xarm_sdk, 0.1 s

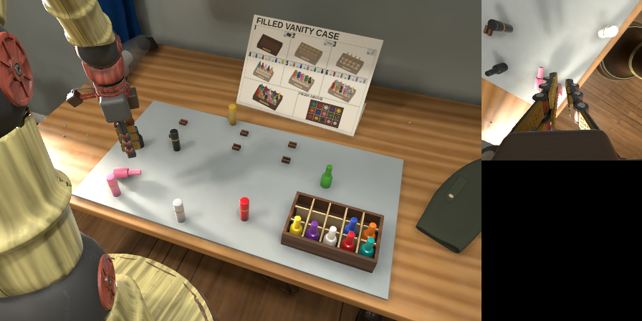R 439 299 186, 2 2 -100, -75 -66 -3, 14. Base. Camera -22 -247 820, 61 32 -72, 45 -89 -1
arm.set_servo_cartesian([438.6, 299.4, 186.1, -178.1, 0.2, -48.7])
arm.set_gripper_position(87)
base.move(0.0, 0.0, 0.0)

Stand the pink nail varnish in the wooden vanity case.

arm.set_servo_cartesian([441.0, 301.7, 182.6, -177.1, -0.2, -39.2])
arm.set_gripper_position(174)
base.move(0.1, 0.0, 0.0)
